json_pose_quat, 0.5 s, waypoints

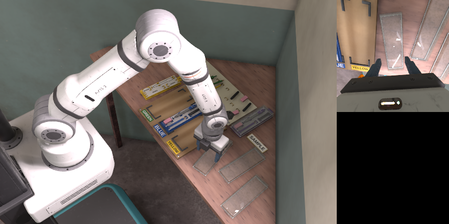R 465 -231 54, -1 1 -100, 23 -97 -1, 67. Base. Camera -39 -668 1151, 36 49 -80, 80 -60 0
{"arm": {"position": [0.465, -0.231, 0.054], "rotation": [0.003, -0.994, -0.113, 0.002], "gripper": 0.067}, "base": [0.000, 0.000, 0.000]}

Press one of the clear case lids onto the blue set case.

{"arm": {"position": [0.463, -0.235, 0.050], "rotation": [0.001, -0.994, -0.113, 0.003]}}
